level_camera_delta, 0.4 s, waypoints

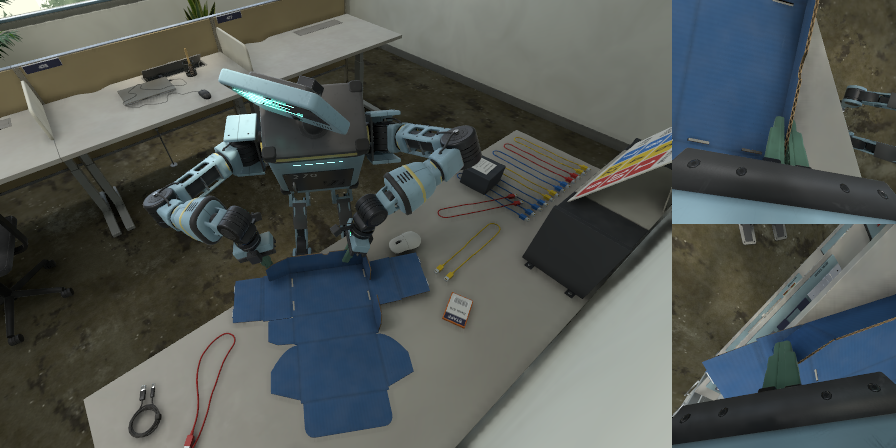R -235 846 596, 25 97 4, 96 -25 12, 0. L 0 866 633, -35 93 -7, -13 2 99, 3. Base. Camera 912, -3 74 67, 100 4 0

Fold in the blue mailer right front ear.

R547499465499500500501 L500500501500501500498 B500500500
